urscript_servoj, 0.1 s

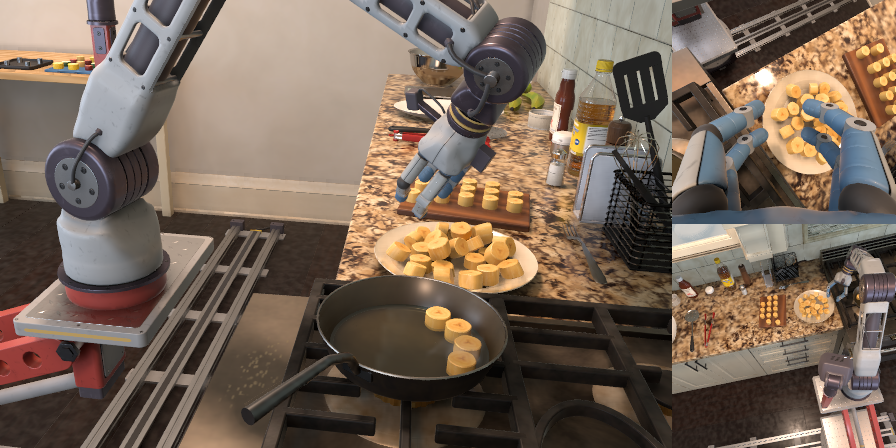R joints 12 27 92 24 86 -79, 777 -5 1082, -29 47 -83, 54 80 26, 41, tips 18 -28 147, 18 28 146, -18 28 146, -18 -27 146. Torso joints 397. Base. Camera 742 -868 1398, -10 91 -40, 99 12 3
servoj([0.2149, 0.4684, 1.6035, 0.4115, 1.5053, -1.3802])
rq_move(173)
set_thumb([0.018, -0.028, 0.147])
set_index([0.018, 0.028, 0.146])
set_middle([-0.018, 0.028, 0.146])
set_ring([-0.018, -0.027, 0.146])
set_torso([0.397])
set_base([0.000, 0.000, 0.0000])

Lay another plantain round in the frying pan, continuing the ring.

servoj([0.1012, 0.4492, 1.6400, 0.4292, 1.4519, -1.2569])
rq_move(172)
set_base([0.000, 0.000, -0.0002])
